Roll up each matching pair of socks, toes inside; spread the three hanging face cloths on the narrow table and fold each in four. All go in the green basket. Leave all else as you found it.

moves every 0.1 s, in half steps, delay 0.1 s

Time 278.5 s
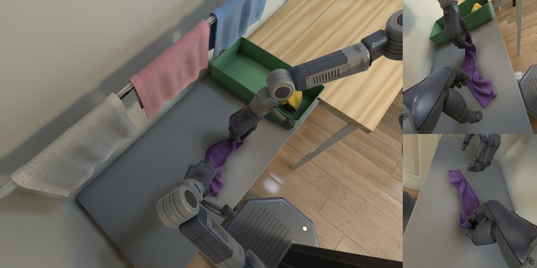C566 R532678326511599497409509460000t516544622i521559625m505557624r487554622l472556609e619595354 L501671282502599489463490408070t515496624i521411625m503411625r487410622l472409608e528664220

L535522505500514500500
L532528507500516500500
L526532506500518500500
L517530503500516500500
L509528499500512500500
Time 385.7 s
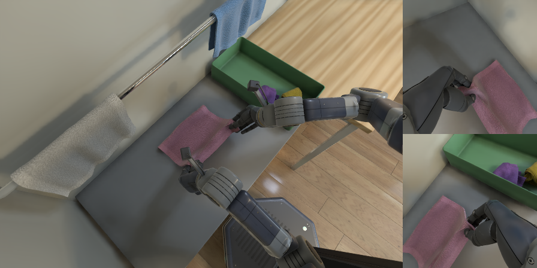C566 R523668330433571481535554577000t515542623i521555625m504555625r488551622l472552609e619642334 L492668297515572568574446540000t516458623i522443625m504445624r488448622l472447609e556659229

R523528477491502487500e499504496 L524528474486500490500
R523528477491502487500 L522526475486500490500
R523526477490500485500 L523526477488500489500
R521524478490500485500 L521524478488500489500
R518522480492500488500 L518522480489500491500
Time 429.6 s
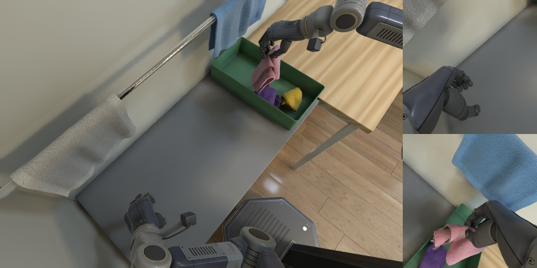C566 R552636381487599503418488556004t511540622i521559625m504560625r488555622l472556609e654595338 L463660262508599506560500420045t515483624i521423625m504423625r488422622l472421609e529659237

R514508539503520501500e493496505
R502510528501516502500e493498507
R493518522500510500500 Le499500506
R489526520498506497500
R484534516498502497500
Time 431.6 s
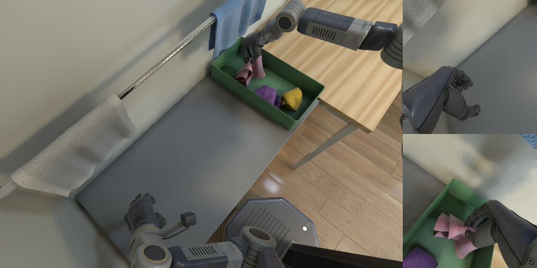C566 R543669402509598484428518568004t511539623i521558625m504559625r488554622l472556609e623603352 L463660262508599506560500420045t515483624i521423625m504423625r488422622l472421609e529659237

R486520512
R487522509
R488520508504500502500
R490518510505500504500
R488518508505500504500
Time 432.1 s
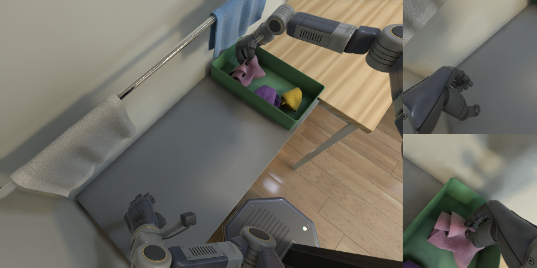C566 R539675406508599485428516568004t511539623i521558625m504559625r488554622l472556609e618607353 L462660262508599506560500420045t515483624i521423625m504423625r488422622l472421609e529659237

R488518508506500505500
R490518507506500505500
R492516506506500505500
R492516506507500507500
R492516506508500509500m501495498e498512497
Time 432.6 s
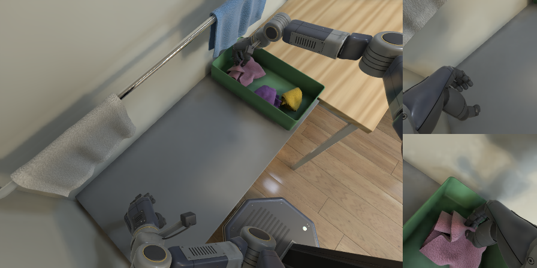C566 R536680409503600491427508568004t511540623i521558625m504559625r488554622l472556609e617612352 L463660262508599506560500420045t515483624i521423625m504423625r488422622l472421609e529659237

R493514505507500507500
R497514502506500508500
R498512501505500507500
R498510501504500502500
hold
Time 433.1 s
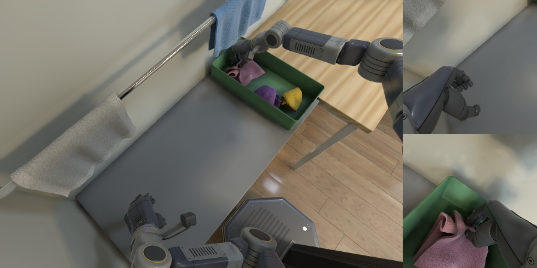C566 R534683410497600496427500568004t512540623i521558625m504560625r488554622l472556609e617614351 L463660262508599506560500420045t515483624i521423625m504423625r488422622l472421609e529658237

hold
hold
R501506497501500502500
R499504498
R500502500m500495498
R498502501501500502500t504511496
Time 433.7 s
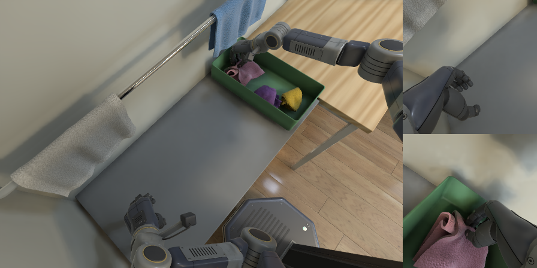C566 R534683411496600497427499568004t512540622i521558625m504560625r488554622l472556609e617614351 L463660262508599506560500420045t515483624i521423625m504423625r488422622l472421609e529658237

R498500501502500503500t504507498i500494498m500496498r500501500l500501500
R498498501t503498500i500500499m500500499r500506500l500506500
R499498498502500503500t503492502i500504500m500503500r500509500
R499498498505500504500t503491502i500504500l500507500
R499498498505500504500t503489502i500507501m500506500r500507500l500508500
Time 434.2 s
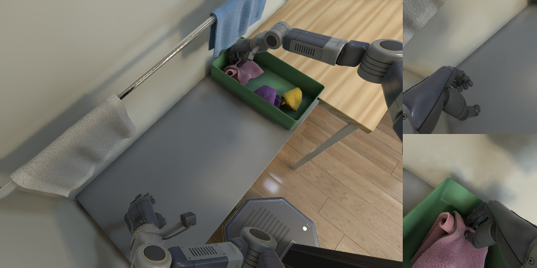C566 R533682412493600499427496568010t514536623i521561625m504562625r488561622l472561609e618615350 L462660262508599506560500420045t515483624i521423625m504423625r488422622l472421609e529658237

R498498497503500505500t502490501i500505500m500504500
R499498496503500505500t501487501i500505500m500505500r500505500l500506500
R501496497506500505500i500502500r500503500
R501496497506500505500t500488500i500504500m500508500r500505500l500505500
R501496497505500504500t500490500m500508500
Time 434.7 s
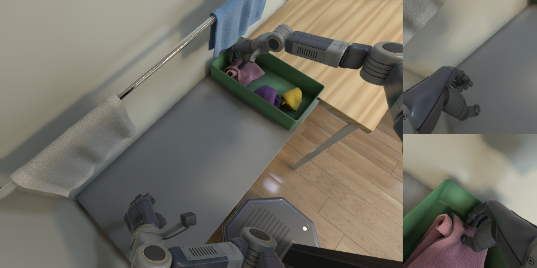C566 R533682412489599504427489568029t516523625i521568625m504567625r487568622l472570609e621616349 L463660262508599506560500420045t515483624i521423625m504423625r488422622l472421609e529658237

R501494497506500505500t500489500i500505500m500510500r500505500l500505500
R501490497507500507500t499491500i500505500m499510500r500505500l500505500
R502480496508500509500t499492499i500505500m499509499r500505500l500505500e518496498
R504470492508500509500t499494499i500504500m500507499r500504500l500504500
R506464491507502507500t500497500m500502500
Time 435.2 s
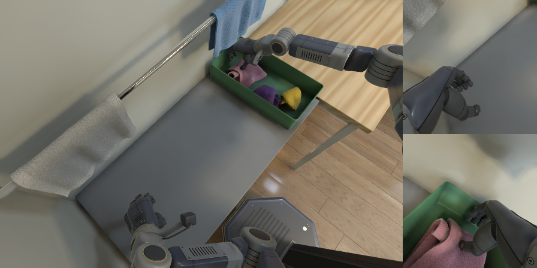C566 R533678411481598511429479567053t515510624i521576625m503581624r487576622l472578609e626616348 L462660262508599506560500420045t515483624i521423625m504423625r488422622l472421609e529659237

R507462488506502505500t500504501m500497501
R509460482502504503500t500507501m500495501
R512460475501506502500
R514460471500506500500t500504500
R516460467499504498500
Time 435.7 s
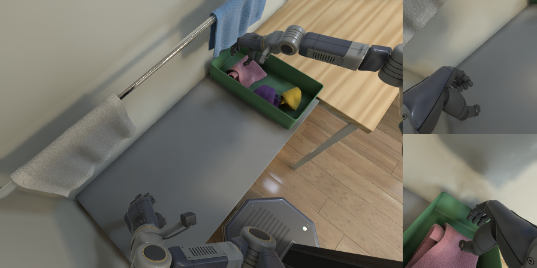C566 R535668407479597514432475569046t515515625i521577625m504577625r487577622l472579609e634614346 L463660262508599506560500420045t515483624i521423625m504423625r488422622l472421609e529659237

R517464464498504497500e524480496
R517466464495506496500
R520468465494508495500
R520468462493508493500
R520472465494506495500
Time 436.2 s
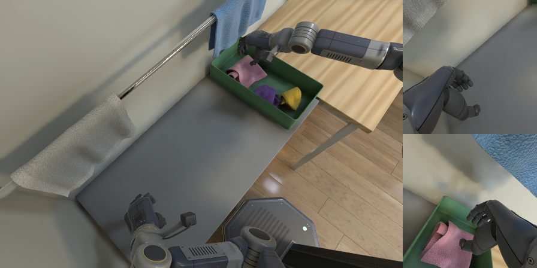C566 R541658397484598511436481574045t515517624i521577625m504577625r487577622l472579609e641610344 L463660262508599506560500420045t515483624i521423625m504423625r488422622l472421609e529659237

R519478468495504496500
R516482474495504496500
R511488480
R505494489499502498500
hold
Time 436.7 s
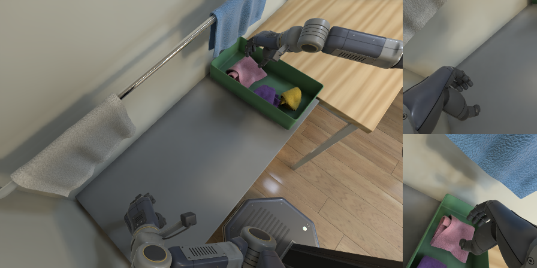C566 R545654392487599508438485577045t515517624i521577625m504577625r487577622l472579609e644608343 L463660262508599506560500420045t515483624i521423625m504423625r488422622l472421609e529659237

R498498497
hold
hold
hold
R495506496498498497500
R489514495494496495500e480490514
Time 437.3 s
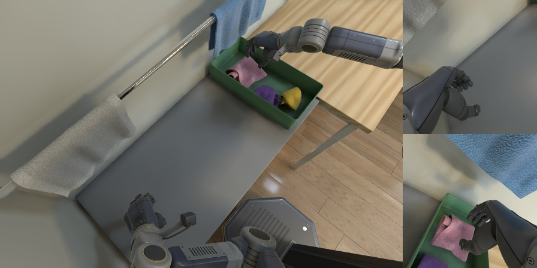C566 R545655391488599507438487577045t515517624i521577625m504577625r487577622l472579609e643607344 L463660262508599506560500420045t515483624i521423625m504423625r488422622l472421609e529659237

R482522495492494491500e472486519
R478530496491492487500
R476536497488490482500
R476538497486488480500
R481536496488488482500
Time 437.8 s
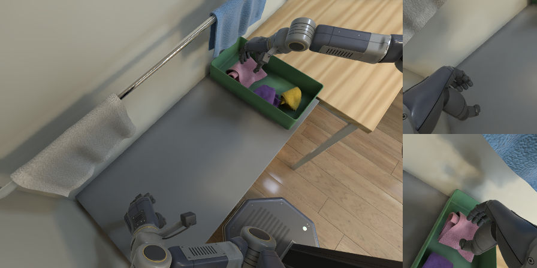C566 R540663391500600497431502573045t515517624i521577625m504577625r487577622l472579609e632605350 L463660262508599506560500420045t515483624i521423625m504423625r488422622l472421609e529659237

R483534497487490485500
R489534498492494491500
R493534500
R496530501e488510501
R496526501
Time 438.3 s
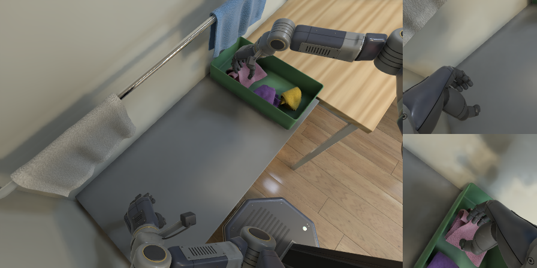C566 R537674391510599490428514568045t515517624i521577625m504577625r487577622l472579609e624608351 L463660262508599506560500420045t515483624i521423625m504423625r488422622l472421609e529659237

R497522502
R495520503
R493514505
R492512506
R490508507
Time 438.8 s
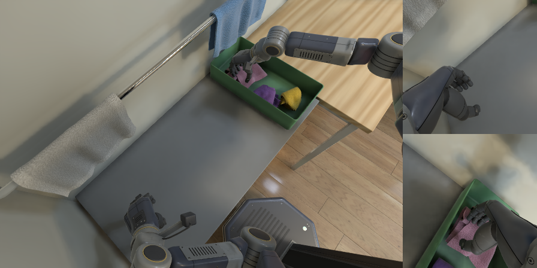C566 R535679392510599490428514568045t515517624i521577625m504577625r487577622l472579609e621611351 L463660262508599506560500420045t515483624i521423625m504423625r488422622l472421609e529659237

R490504507
R488500508
R486500512
R485500513
R485500510
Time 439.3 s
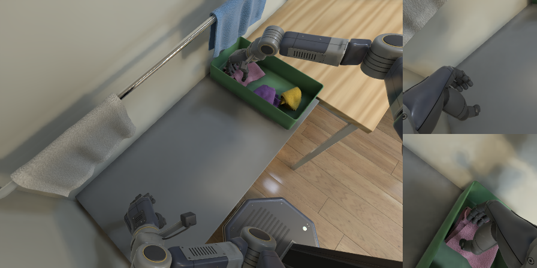C566 R532680395510599490428514568045t515517624i521577625m504576625r487577622l472579609e616611352 L463660262508599506560500420045t515483624i521423625m504423625r488422622l472421609e529659237

R488500511m501501500
R490500510r500501500
R492496506503500501500
R495490503505500504500m500501500
R499478503507500507500e513490501
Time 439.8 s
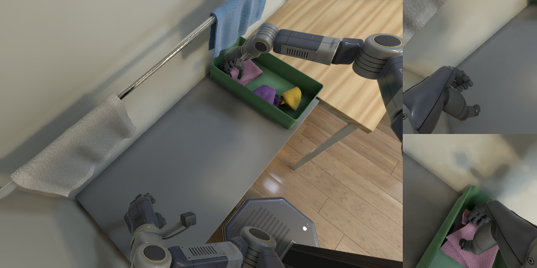C566 R528680398509599492428512568045t515517624i521577625m505577625r487578622l472579609e613612352 L462660262508599506560500420045t515483624i521423625m504423625r488422622l472421609e529659237

R503468501510500510500m499500500
R507462495511502512500
R513462491512504514500
R521462485510504515500
R529462478510504515500
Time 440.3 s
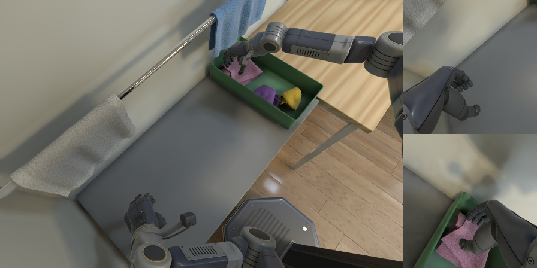C566 R530671398498600501428498570045t515517624i521577625m504577625r487578622l472579609e625610351 L463660262508599506560500420045t515483624i521423625m504423625r488422622l472421609e529659237

R531460474510506515500e560498481
R532460476509508513500
R533460480506510508500
R532462483502512506500
R530466484501510504500
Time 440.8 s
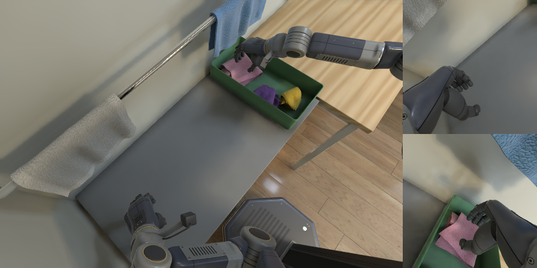C566 R538661393487599509435484574045t515517624i521577625m504577625r487578622l472579609e639610345 L463660262508599506560500420045t515483624i521423625m504423625r488422622l472421609e529659237

R527470486501510502500
R522476490501508502500
R517482493501504502500
R509490496500502500500
hold
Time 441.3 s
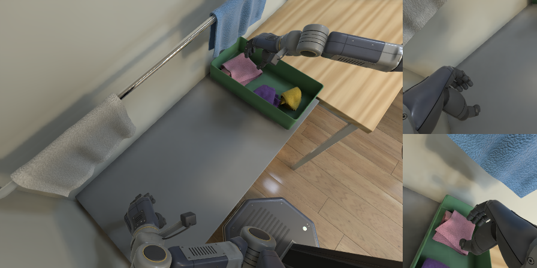C566 R545654391485598511441482579045t515517624i521577625m504577625r487578622l472579609e644609343 L463660262508599506560500420045t515483624i521423625m504423625r488422622l472421609e529659237

hold
hold
R502496496499502503500 L503496505503498498500
R505494497497502507500 L510492515508494497500
R509492496495504511500e512506489 L515490526511492495500
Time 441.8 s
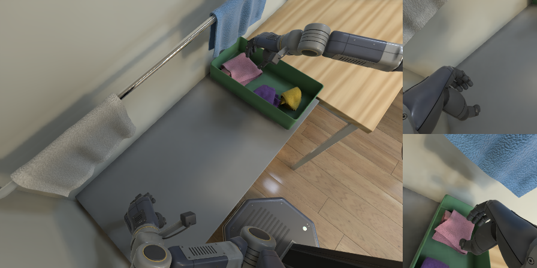C566 R545654391484598510442482579045t515517624i521577625m504577625r487578622l472579609e645610342 L463660264509599508561501421045t515483624i521423625m504423625r488422622l472421609e530659237

R514492495494506516500e520506484 L519488535514490493500
R515490497494508519500e524514479 L522484543519488492500
R517488496492508520500 L526482548520486491500
R517488493490508521500 L527484550520484491500
R515488494491508523500 L527484550520484491500
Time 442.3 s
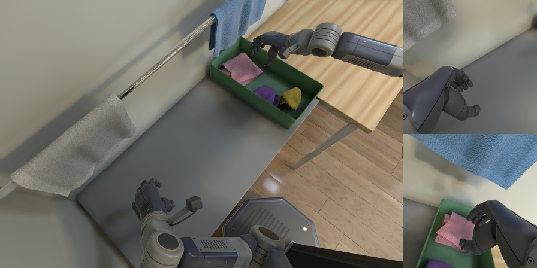C566 R548651390468595505450479584045t515517624i521577625m504577625r487578622l472579609e652614336 L469656276514596525570508429045t515483624i521423625m504423625r488422622l472421609e537659237

R517488496491508523500 L528484548522484490500
R517490496490508521500 L528484548522486490500e534500489
R515488494492508520500 L530484547520486491500e535500488
R515488494493508522500 L532484546520484491500e534504482
R515490494491508523500 L532486543522484490500e532506476
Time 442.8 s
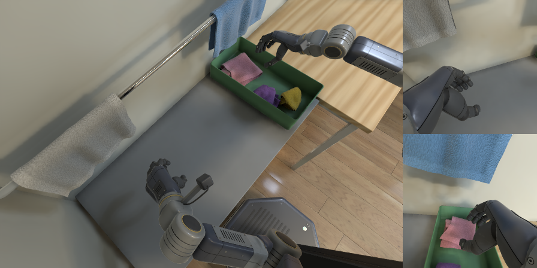C566 R552648389448585500463477590045t515517624i521577625m504577625r487578622l472579609e657620327 L478651293517586548581515444045t515483624i521423625m504423625r488422622l472421609e546660233

R515490497490508521500 L532486543522486490500
R514490495490508521500 L534486542520486491500
R514490495490508521500 L535486541520486491500
R514490495492508520500e509516474 L537486540522484490500
R514490495493508522500e508516473 L539488539522484490500
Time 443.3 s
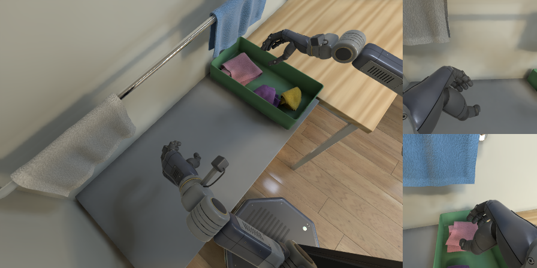C566 R555646389433574497474479594045t515517624i521577625m504577625r487578622l472579609e661626319 L486647305517574565589517458045t515483624i521423625m504423625r488422622l472421609e554661225

R514490495491508523500 L539488536520486491500e536496475
R512490497490508521500 L541488535520486491500e541490482
R512490497490508521500 L542490537522484490500e547486487
R512490497490508521500 L540490538522484490500
R511490495493508522500 L540488538522484490500
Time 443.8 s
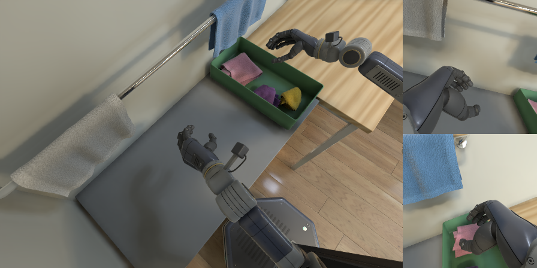C566 R559643389418558497485484598045t515517624i521577625m504577625r487578622l472579609e662632312 L497643317512558581596515475045t515483624i521423625m504423625r488422622l472421609e566658221

R511490495493508522500 L541488535520484491500
R509490496492508520500 L541490535518486490500e522490490
R508488497492508520500e454570461 L540492533519488489500e476518480
R507490495492508520500e412610446 L537492533520486491500e475518485
R508494494490508521500e410592450 L536492536522484490500e497502499
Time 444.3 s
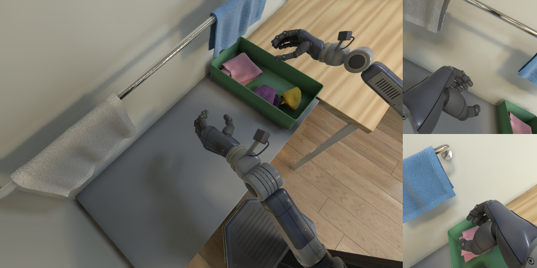C566 R561639389408540500496490599045t515517624i521577625m504577625r487578622l472579609e651648301 L508640328505541591599510490045t515483624i521423625m504423625r488422622l472421609e570656218

R512492497490508521500e430558461 L540490538522484490500e514490510
R513492498492508520500e443540469 L543488538522486490500e513488515
R512492497492508520500e448532473 L542488537522486490500e501494519
R509490496490508521500e451526475 L539490536522484490500e490500524
R505490497492506520500e455522480 L534492532520484491500e485500527
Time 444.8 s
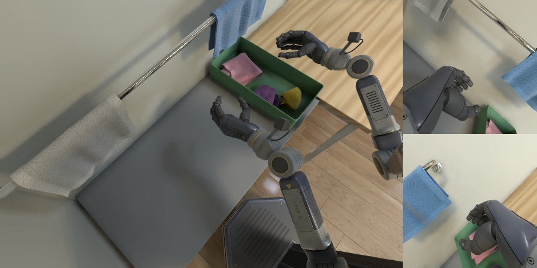C566 R564637388402521505505499600045t515517624i521577625m504577625r487578622l472579609e635660291 L520637340494521598600501506045t515483624i521423625m504423625r488422622l472421609e571654223

R504492495495506518500e457518483 L532492529519488492500e488500528
R504494495495506513500e467514487 L525494522514492493500e490498524
R505494497497504509500 L518494512508494494500e494496519
R503494498499502506500e486504497 L511496505505496497500
L503498501
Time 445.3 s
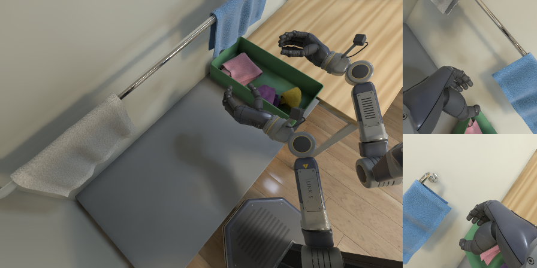C566 R565635388401508509509506599045t515517624i521577625m504577625r487578622l472579609e627663287 L526635347485509599599494515045t515483624i521423625m504423625r488422622l472421609e568654228

R498498497
hold
hold
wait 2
R499498496
hold
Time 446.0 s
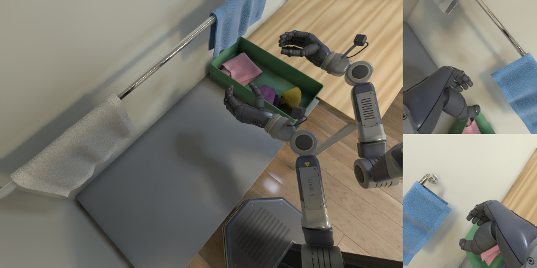C566 R565635388401508509510506599045t515517624i521577625m504577625r487578622l472579609e626664287 L526635347485509599599494515045t515483624i521423625m504423625r488422622l472421609e568654228

hold
R495492503r500499500 L494490502501500502500r500501500
R491484511501498502500r500498500l500499500e510494522 L487482509502502503500r500502500l500502500
R486478519502498503500t500505500i500497500m500499500e507494532 L480474516504502502500t500495500i500503500m500501500
R481472522503498505500t500503500m500497500r500497500l500497500e507492539 L471468522504502502500t500497500m500503500r500503500
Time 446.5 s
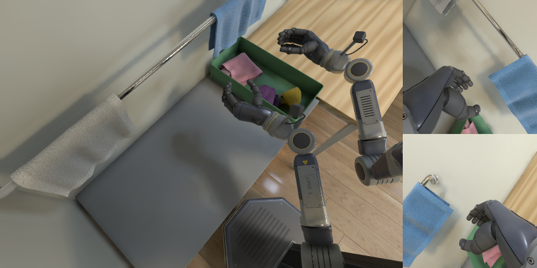C566 R563632391401507508508505600044t515517624i521576625m504577625r487576622l472578609e628663292 L523631350486507599599495514044t515483625i521424625m504423625r488423622l472422609e568653231

R476470526505496504500t500504500i500498500m500499500e512488543 L468464524505504504500t500496500i500502500m500501500l500502500
R474470530505496504500t500508499i500496500m500497500r500497500l500497500e516484548 L466464525506504505500t500492498i500505499m500503499r500503500l500503500
R473474528505498507500t500502500i500499500m500499500e513484544 L469470526505502504500t500498500i500501500m500501500
R474478525503500505500t500506499i500496500m500497500 L471476525505502504500t500494499i500504500m500502500
R473480521504500502500t500497500i499500500 L473480524503500505500t500501500i500499500m500500501
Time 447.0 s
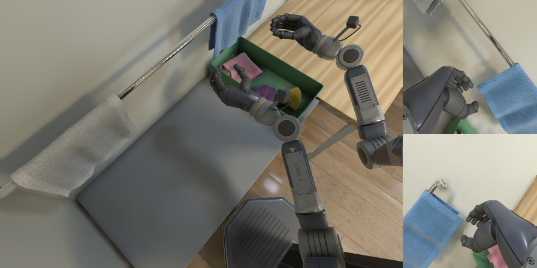C566 R556625399400502505505502600034t515524624i521572625m504574625r487573622l472575609e631658304 L515623358488502599599498512034t515476624i521428625m504426625r488427622l472425609e567649240

R475482520504500502500t500498500m501500500 L474484522502500503500t500495500i500503500m500501500
R475488517502502503500i500501500m500499500 L479488519504500502500t500504501i500499500m500502500
R479490515502502503500 L484490516
R481490511 L486492515
R481492508 L487494513
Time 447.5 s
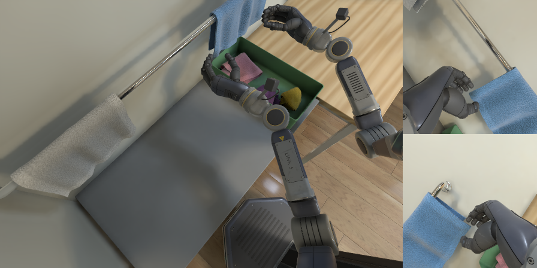C566 R549622404400500506506500600034t515522624i521572625m504572625r488573622l472575609e630656311 L509620364488500599599500512034t515478625i521428625m504428625r488427622l472425609e563646246

R483494504 L495494511
R486496497 L501494509
R486494490 L507494510
R484494484 L511494512
R485496481e502500499 L513494513
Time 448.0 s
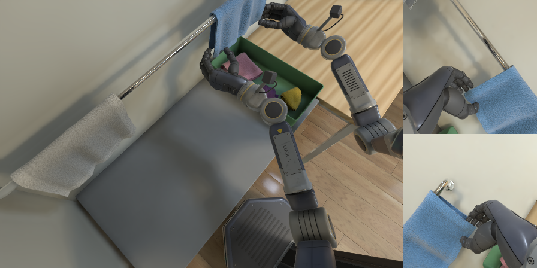C566 R545621404400500506506500600034t515522624i521572625m504572625r488573622l472575609e629655313 L509619368488500599599500512035t515478625i521428625m504428625r488427622l472425609e562644250

R485496481 L515496514
R486496483 L515498511
R487498485 L513500508
R491498487 L508498504e505490507
R493498490 L504498502
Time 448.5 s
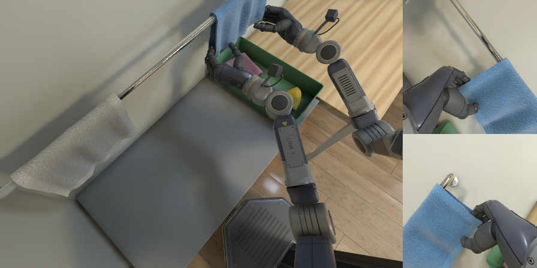C566 R541621400400500506506500600034t515522624i521572625m504572625r488573622l472575609e628656311 L513619372488500599599500512035t515478625i521428625m504428625r488427622l472425609e562642252

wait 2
L501498497
hold
Rr500497500l500497500 Lt500498500r500503500l500503500
Rt500504500i500497500m500499500r500494500l500494500 Lt500499500i500501500m500501500r500502500l500501500
R502498499t500502500m500497500r500497500l500497500 L499498496t500498500i500503500m500503500r500503500l500503500
